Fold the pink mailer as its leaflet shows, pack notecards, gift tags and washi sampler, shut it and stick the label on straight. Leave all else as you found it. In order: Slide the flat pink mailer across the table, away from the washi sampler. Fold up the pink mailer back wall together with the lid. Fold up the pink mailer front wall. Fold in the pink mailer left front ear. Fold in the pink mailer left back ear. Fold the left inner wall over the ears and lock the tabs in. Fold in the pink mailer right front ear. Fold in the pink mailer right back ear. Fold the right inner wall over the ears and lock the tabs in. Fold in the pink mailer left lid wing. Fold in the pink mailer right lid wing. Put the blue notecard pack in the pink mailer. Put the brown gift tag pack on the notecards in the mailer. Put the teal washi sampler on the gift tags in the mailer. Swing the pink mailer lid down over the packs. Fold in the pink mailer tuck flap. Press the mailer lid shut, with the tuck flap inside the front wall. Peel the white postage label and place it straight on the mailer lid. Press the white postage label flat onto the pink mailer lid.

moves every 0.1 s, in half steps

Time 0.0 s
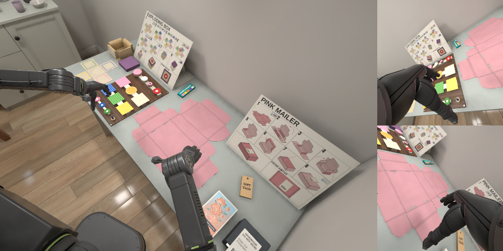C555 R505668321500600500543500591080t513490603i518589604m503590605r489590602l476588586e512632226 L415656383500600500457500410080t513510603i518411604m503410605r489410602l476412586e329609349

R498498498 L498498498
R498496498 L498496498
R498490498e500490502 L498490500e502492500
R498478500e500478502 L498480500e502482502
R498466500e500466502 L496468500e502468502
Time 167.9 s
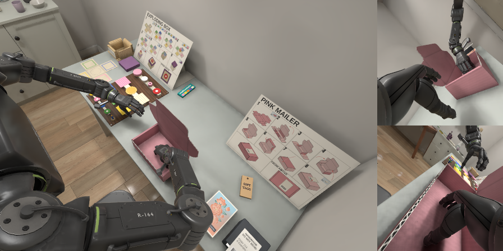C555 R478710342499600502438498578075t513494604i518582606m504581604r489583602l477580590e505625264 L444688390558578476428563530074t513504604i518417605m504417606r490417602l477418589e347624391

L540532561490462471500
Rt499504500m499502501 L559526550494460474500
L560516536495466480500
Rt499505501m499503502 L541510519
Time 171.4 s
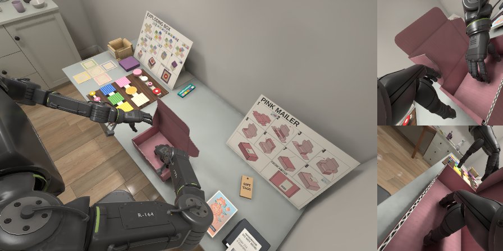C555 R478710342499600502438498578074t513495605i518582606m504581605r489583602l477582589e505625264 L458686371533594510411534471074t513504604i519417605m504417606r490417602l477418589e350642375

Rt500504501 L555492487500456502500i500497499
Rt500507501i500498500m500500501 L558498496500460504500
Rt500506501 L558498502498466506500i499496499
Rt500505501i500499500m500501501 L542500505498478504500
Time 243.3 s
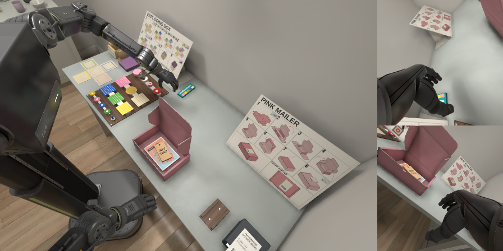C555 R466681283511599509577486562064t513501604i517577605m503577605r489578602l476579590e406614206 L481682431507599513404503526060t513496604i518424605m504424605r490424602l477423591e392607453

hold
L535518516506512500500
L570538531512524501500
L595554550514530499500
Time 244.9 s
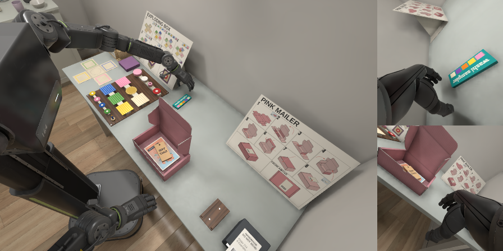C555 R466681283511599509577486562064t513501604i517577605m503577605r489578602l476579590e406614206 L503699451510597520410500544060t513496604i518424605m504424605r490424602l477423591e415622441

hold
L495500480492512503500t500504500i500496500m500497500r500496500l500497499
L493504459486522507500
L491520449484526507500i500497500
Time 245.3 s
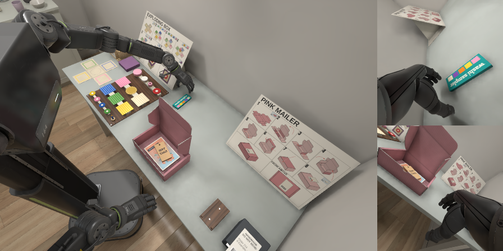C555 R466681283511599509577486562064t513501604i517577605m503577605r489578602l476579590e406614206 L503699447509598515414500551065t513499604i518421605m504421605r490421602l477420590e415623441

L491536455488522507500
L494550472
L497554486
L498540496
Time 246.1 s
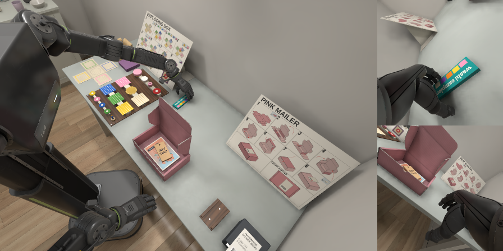C555 R466681283511599509577486562064t513501604i517577605m503577605r489578602l476579590e406614206 L502708442508599510418501557067t513500604i517420605m503421604r490420602l477420590e420629434

Li500502500m500499502
Lm501498502
hold
L496502500
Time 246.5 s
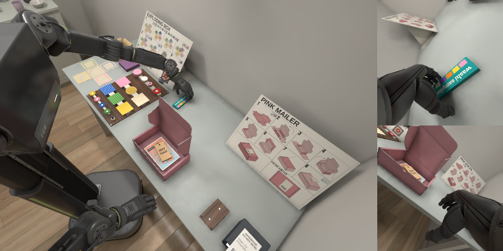C555 R466681283511599509577486562064t513501604i517577605m503577605r489578602l476579590e406614206 L502708442509599509418502557067t513500604i517420605m503421604r490420602l477420590e420629434

L496488500m501498502
L493478492500502502500i501503500m501498502
L489470477498504504500
L483474459496508506500i500500501m500501499
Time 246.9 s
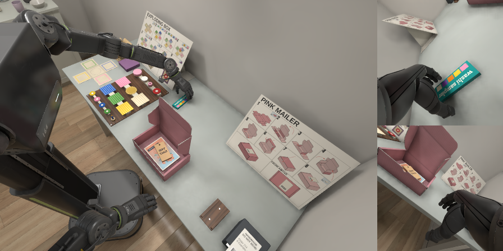C555 R467681283510599509577486562064t513501604i517577605m503577605r489578602l476579590e406614206 L502705440508599509419501558067t513500604i518423605m504419606r490420602l477420590e417628436

L480482443494512508500i500498500
L483490447494510508500
L490496465
hold
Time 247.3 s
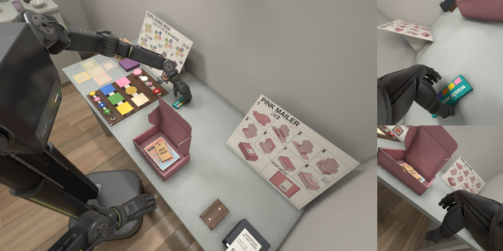C555 R466681283511599509577486562064t513501604i517577605m503577605r489578602l476579590e406614206 L499704432504600506422500562067t513500604i518421605m504420605r490420602l477420590e415626438

hold
hold
hold
L496510498
L496520498500498500500
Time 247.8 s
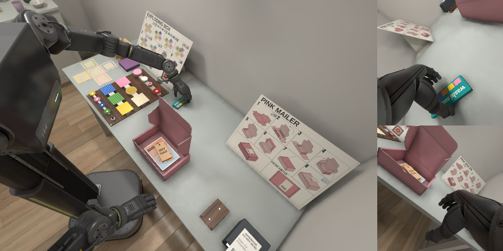C555 R466681283511599509577486562064t513501604i517577605m503577605r489578602l476579590e406614206 L499704432504600505422500562067t513500604i518421605m504420605r490420602l477420590e415627438

L496530498
L496530498500496500500
L496522500
hold
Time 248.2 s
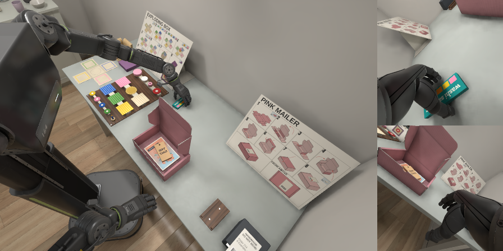C555 R466681283511599509577486562064t513501604i517577605m503577605r489578602l476579590e406614206 L499709432504600505421500561067t513500604i518421605m504420605r490420602l477420590e416629435

hold
L498500500
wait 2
Lt500493500i500506500m500505500r500504500l500504502
hold
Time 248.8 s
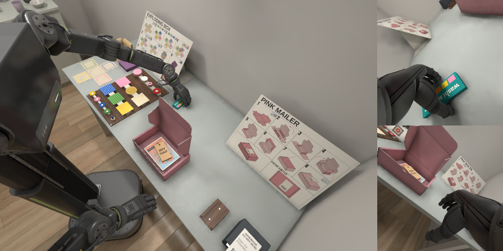C555 R466681283511599509577486562064t513501604i517577605m503577605r489578602l476579590e406614206 L499709432504600505420500561065t513499604i518422605m504421605r490421602l477420590e416629435

Lt500493500i500506500m500505500r500504500
Lt500494500i500506500m499505500r500504500l500505501
Lt500494500i500506500m499505500r500504500l500506501
Li500506500m500505500r500504500
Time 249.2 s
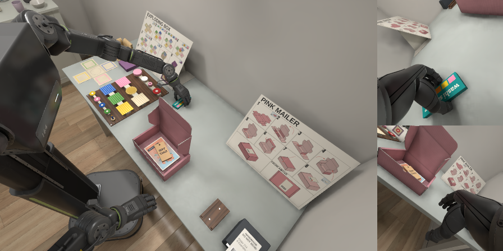C555 R466681283511599509577486562064t513501604i517577605m503577605r489578602l476579590e406614206 L499709432504600505420500561049t513491604i518430605m503428605r490426602l477427592e416629435

Lt500495500i500506500m500505500r500504500l500504500
Li500505500m500505500r500505500l500503500
Lt499496500i500505500m500505500r500505500l500503500
Lt500501500i499500500m500505500r500505500l500503500
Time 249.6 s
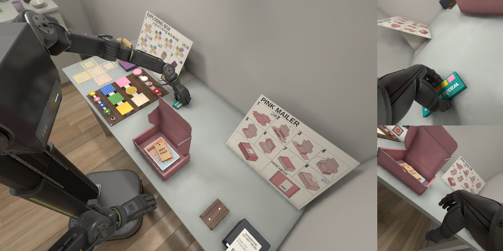C555 R466681283511599509577486562064t513501604i517577605m503577605r489578602l476579590e406614206 L499709432504600505420500561040t513487604i518435605m503434605r490432602l477432592e416629435

Li500499500m500505500r500505500l500503500
Lt500497500i500502500m500501500r500507500l500506500
Lt500488499i500506500
Lt501480497i500509499m500501499r500502499
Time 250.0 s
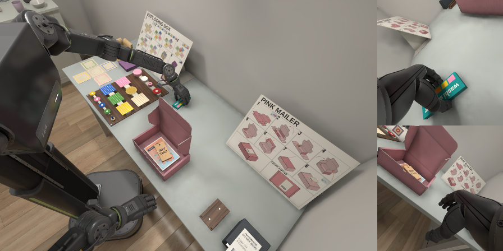C555 R466681283511599509577486562064t513501604i517577605m503577605r489578602l476579590e406614206 L499709432504600505420500561039t513488604i518437605m503436605r490437603l477437592e416629435

Li500509499m500504499r500504499
Lt501481497i500511498m500506499l500502500
Lr500504499
Lt500482496
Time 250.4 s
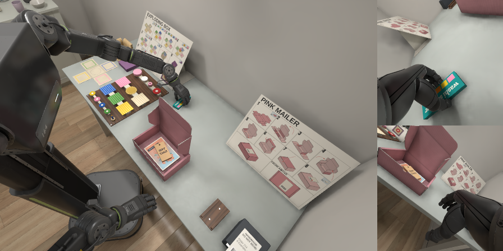C555 R466681283511599509577486562064t513501604i517577605m503577605r489578602l476579590e406614206 L499709432504600505420500561037t514486605i518437605m503436605r489436602l476440592e416629435

Li499511498
hold
L498496500
L498478498e495484516
L496456498e486470529
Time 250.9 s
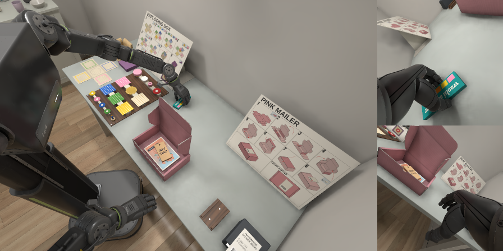C555 R466681283511599509577486562064t513501604i517577605m503577605r489578602l476579590e406614206 L499709432504600505420500561037t514486604i517437605m503436605r489436602l476440592e416629436

L489430491500494500500
L479416485498488500500
L469414476498478498500
L462422470496470498500
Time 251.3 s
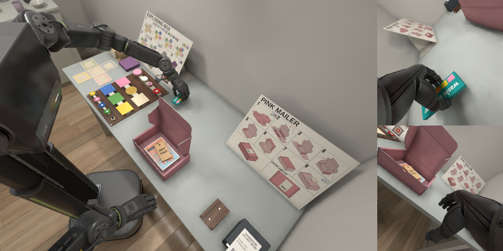C555 R466681283511599509577486562064t513501604i517577605m503577605r489578602l476579590e406614206 L496696430504600506417500556037t514486604i517437605m503436605r489436602l476440592e410620444

L458436465494464496500
L456446463492460495500
L456458461492460495500t499482496
L460462463494462496500
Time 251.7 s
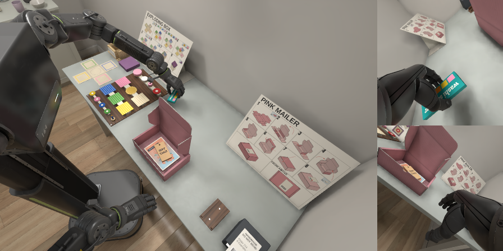C555 R466681283511599509577486562064t513501604i517577605m503577605r489578602l476579590e406614206 L489687424505600504407503536037t514486604i517437605m503436605r489436602l476440592e401613450

L474474474496472498500
hold
hold
hold
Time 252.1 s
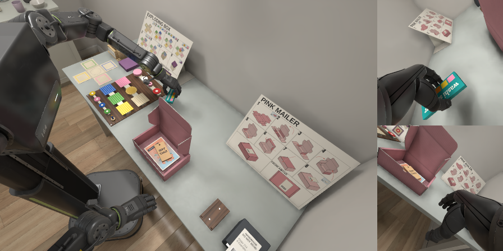C555 R466681283511599509577486562064t513501604i517577605m503577605r489578602l476579590e406614206 L486684421506600503403505524037t513486604i517437605m503436605r489436602l476440592e397612451

hold
hold
B500498503
B499492512
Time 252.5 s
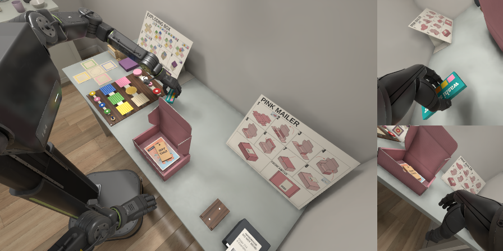C555 R466681283511599509577486562064t513501604i517577605m503577605r489578602l476579590e406614206 L486684421506600503403505524037t513486604i517437605m503436605r489436602l476440592e397612451

B498484525
B498476539
L497496492 B498468552
B498461562
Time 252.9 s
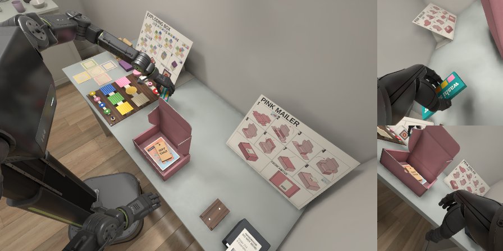C555 R471681284510599509570486570064t513501604i517577605m503577605r489578602l476579590e419614200 L476684423505600503401505514037t513486604i517437605m503436605r489436602l476440592e385612443

Lt498482496r501503500 B498456570
B498453575
B498451579
B498451579
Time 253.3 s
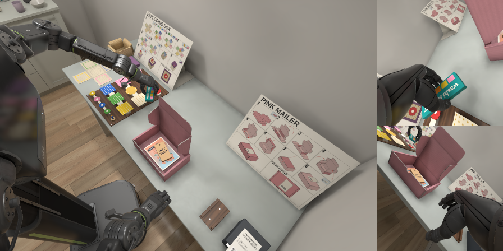C555 R480681285507599511554486583064t513501604i517577605m503577605r489578602l476579590e446614193 L456684422504600505400505493037t512486604i517437605m503436605r490436602l476440592e362612423

B498452576
B498456571
B498461563
Lt501482497 B498467553
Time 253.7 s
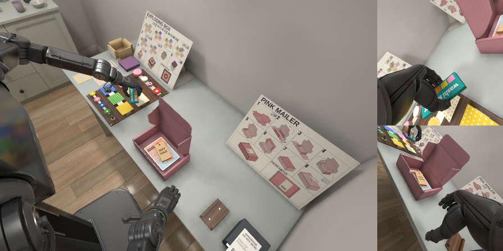C555 R488681288505599513536486592064t513501604i517577605m503577605r489578602l476579590e474614192 L437684417503600506404505473037t511486604i517437605m503436605r490436602l476440592e344612399

B498474542
B498482529
B499491514
hold
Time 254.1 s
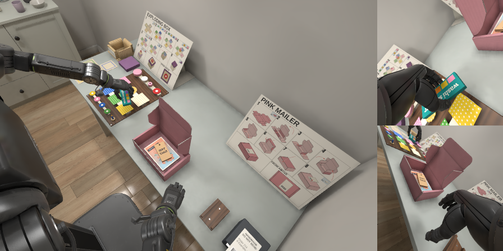C555 R492681290503599513527486595064t513501604i517577605m503577605r489578602l476579590e487614193 L429684414503600506407505464037t512486605i517437605m503436605r490436602l476440592e338612388

hold
Lt501481496
hold
hold
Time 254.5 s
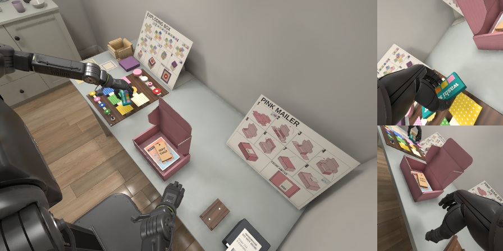C555 R491681291504599513528486595064t513501604i517577605m503577605r489578602l476579590e486614193 L428684415503600506407505464037t512486604i517437605m503436605r490436602l476440592e338612388

L509502452500490496500
L518506409503480492500
L530508376503474490500
L536506368503472488500
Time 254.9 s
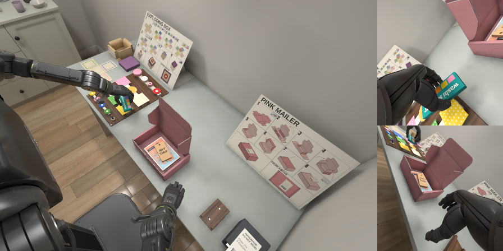C555 R491681291504599513528486595064t513501604i517577605m503577605r489578602l476579590e486614193 L431685403505600507410508457037t512486604i517437605m503436605r490436602l476440592e337618385

L546506369503472490500
L556504373503474490500
L570502380505476492500t502481496
L578502385502478494500
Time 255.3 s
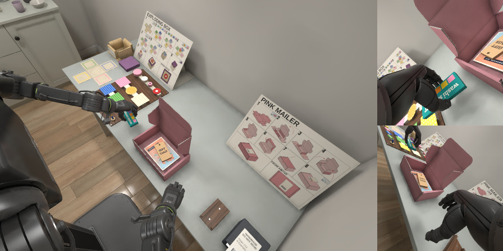C555 R491681291504599513528486595064t513501604i517577605m503577605r489578602l476579590e486614193 L441686382510599509418513444037t512486604i517437605m503436605r490436602l476440592e343635374

L583502387502480496500e593596422
L587500389502482496500e601582422
L589500393502486498500
L591502400e604560410
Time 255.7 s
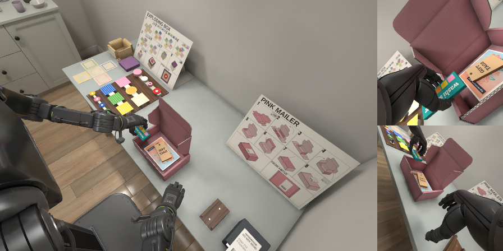C555 R492681291504599513528486595064t513501604i517577605m503577605r489578602l476579590e486614193 L455687364510599512426515435037t513486605i517437605m503437605r490436602l476440592e359650361

L594506416498496502500e603552400
L596514436498498506500e606536413
L591528458493498512500e604518437
L578542473493500518500
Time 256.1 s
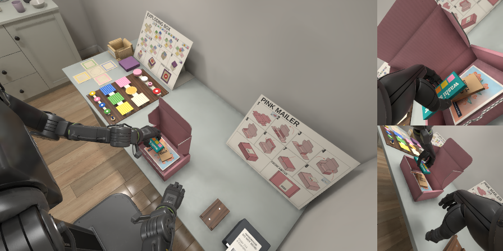C555 R492681290504599513528486595064t513501604i517577605m503577605r489578602l476579590e486614193 L472689352507599511427512433037t513486605i517437605m503437605r490436602l476440592e377657347

L555556487491500519500
L532560494491500517500
L512546501493500512500
L502524500
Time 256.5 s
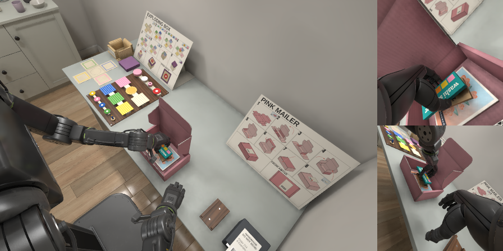C555 R492681291504599513528486595064t513501604i517577605m503577605r489578602l476579590e486614193 L479698350496600506426501432037t513486605i517437605m503437605r490436602l476440592e388656343

hold
hold
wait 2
L498500502
L496500504
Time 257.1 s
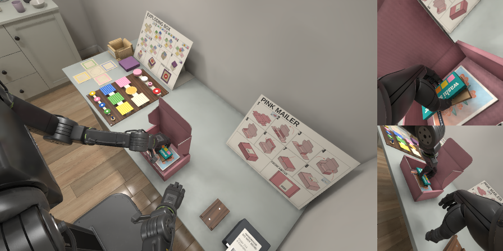C555 R492681291504599513528486595064t513501604i517577605m503577605r489578602l476579590e486614193 L479699350495600505426500432037t513486605i517437605m503437605r490436602l476440592e388656343

Lt499481496r500503500
hold
hold
hold
L498502502
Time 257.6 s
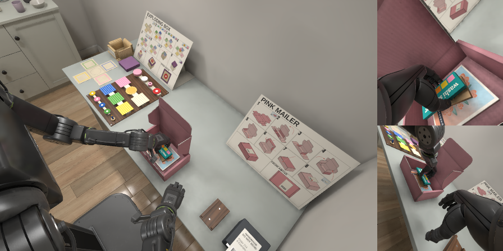C555 R492681291504599513528486595064t513501604i517577605m503577605r489578602l476579590e486614193 L479700351495600505426500432037t513486604i517437605m503436605r490436603l476440592e388656343

L498506502
L498510500
L498510500
L498510500
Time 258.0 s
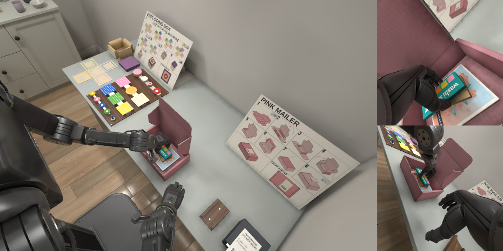C555 R492681291504599513528486595064t513501604i517577605m503577605r489578602l476579590e486614193 L479701351495600505426500432037t513486604i517437605m503436605r489436603l476440592e388656343

L498508500
L496508500
L496508500
hold
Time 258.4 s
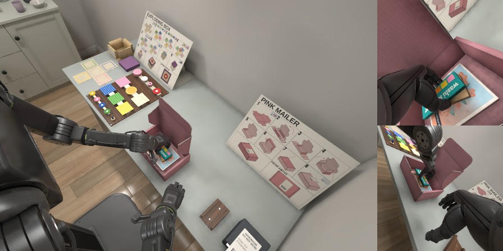C555 R492681291504599513528486595064t513501604i517577605m503577605r489578602l476579590e486614193 L479702351495600505426500432037t512486604i517437605m503436605r489436603l476440592e388656343

L498498500
hold
hold
hold
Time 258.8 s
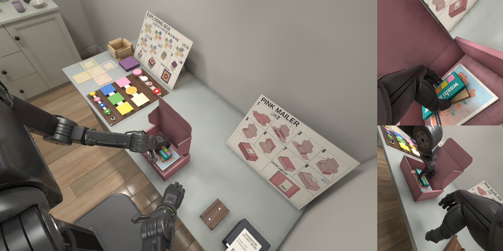C555 R492681291504599513528486595064t513501604i517577605m503577605r489578602l476579590e486614193 L479702351495600505426500432037t512486604i517437605m503436605r489436603l476440592e388656343

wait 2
Lt501483497i500509498m500504499r500504499
Lt500492499i500504499m500502499r500502500
L496500502t500501500i500499500m500499500r500499500
Ll500499500
Lt500501500i500498500m500498500r500498500l500498500
L498500500t500502500i500498500m500498500r500497500l500496500
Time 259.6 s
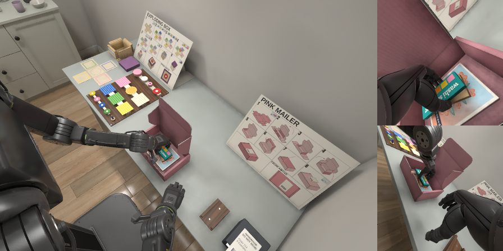C555 R492681291504599513528486595064t513501604i517577605m503577605r489578602l476579590e486614193 L479702351495600505426500432041t513488605i517435605m503435605r489435603l476439592e388656343

Lt500504500i500496500m500496500r500496500l500495500
Lt500508500i500491500m500492500r500491499l500486499
Lt500506500i500492500r500493499l501489500
Li500495500
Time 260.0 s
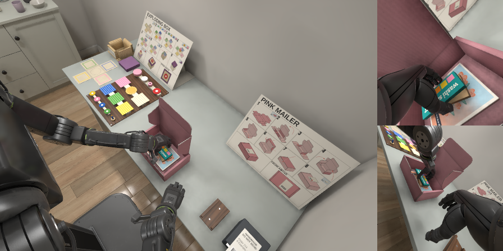C555 R492681291504599513528486595064t513501604i517577605m503577605r489578602l476579590e486614193 L479702351495600505426500432055t513495605i517427606m503427605r489426602l477426592e388656343

Lt500501500l501499500
Ll500499500
Lm501500500
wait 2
R526506528494486502500t500496500i500504500m500504500r500504500l500503499 L492460499500500494500t500504500i500495500m500495500r500496500l500496498
R553514553490470501500t500491499i500508500m500510500r500508500l500507497 L482426499501500488500t500510500i500490500m500490500r500490500l500493497
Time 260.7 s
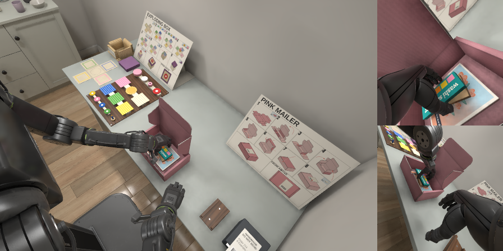C555 R492681291503599512526487596065t513500604i517578605m503578605r489578602l476580590e487615193 L479701351496600505426500432058t512496605i517426606m504426605r489425602l477424591e388656343

R570516573490458501500t500489499i500509500m500512500r500511500l500508496 L452416497503502478500t500514499i500489500m500485500r500485500l500491496
R568516572492452501500i500508499l500506497 L422432497508502474500i500492500e396512499
R554512564496452500500r500505500 L390452497510502477500i500494499l500494497e366512471
R539510553498450500500m500501500 L373464508509500483500l499495497e356504463
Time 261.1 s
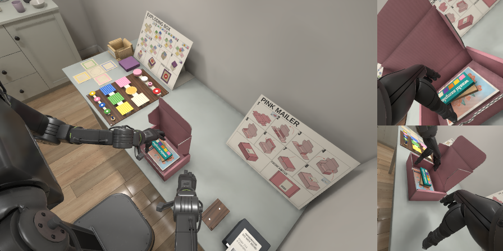C555 R503685303500600507501493600080t513489603i517588605m503590605r489589602l476587586e498618207 L469689350509599508426512434080t512509604i518414605m504411605r489411602l477416588e373658343

R526510540502452500500 L375478536507500490500t500501500
R516510533504450500500 L385488569
R510508529506452500500 L398496594502504500500
R506506528508452501500 L405496602502508500500
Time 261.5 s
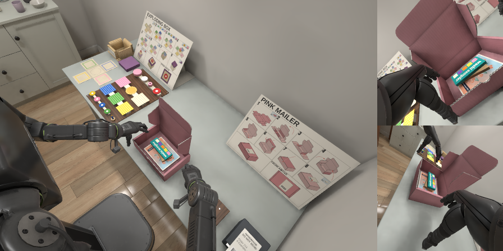C555 R507687309497600508473492596080t513489603i517589604m503590605r489590602l476588586e502620216 L450686359513598511427517434080t512510603i518411604m504411605r489410602l477415587e351655344

R502506528510452503500 L424490593502518500500e412432591
R496510526512454505500 L447478581502526498500
R490516527516460507500 L482462565502536496500
R484526527517470509500 L512448557504542494500
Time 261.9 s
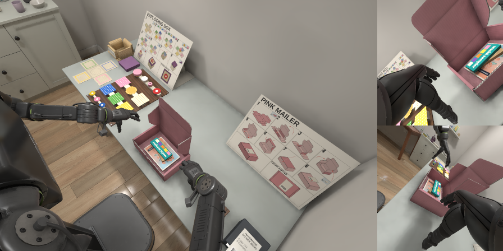C555 R507689314492599513449485585080t513489603i517589604m503590605r489590602l476588586e503625224 L440683373515598510419518445080t512510603i518411604m504411605r489410602l477415587e338643359

R484532523515482509500 L535438550505546492500
R485536517513492509500 L545430551505548490500
R487536513512498507500 L553422553503548490500
R487534511512500507500 L556416558503546488500
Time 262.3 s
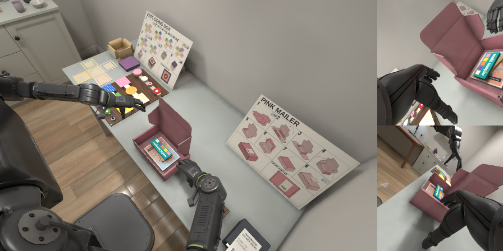C555 R504694318485597520443475579080t513489603i517589604m503590605r489590602l476588586e500631229 L447673382522597508408523470080t512510603i518411604m504411605r489410602l477415587e340632375

R490524507 L562408562501540486500
L568404562501532484500
L577404555501522482500
L586408542501512480500
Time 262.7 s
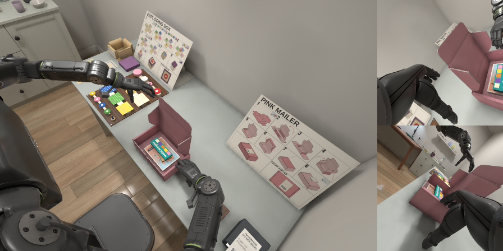C555 R504697319483595525444470577080t513489603i517589604m503591605r489590602l476588586e498633230 L458657392531595504406531489080t512510603i518411604m504411605r489410602l477415587e348622387

L593416526501506480500
Rm500498501 L598422508501504482500
L601436484503502486500
L603448460501502488500
